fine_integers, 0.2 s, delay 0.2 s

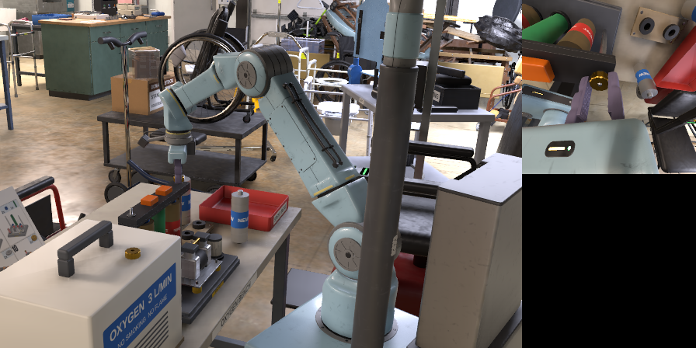R 633 -37 242, 0 0 -100, 70 -71 0, 25. Base. Camera -420 925 735, 59 -74 -32, -77 -64 4
63323,-3731,24242,29066,11913,-53,2505,0,0,0

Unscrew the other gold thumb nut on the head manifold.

63606,-2659,24348,20818,23637,-27,2057,-2,4,1
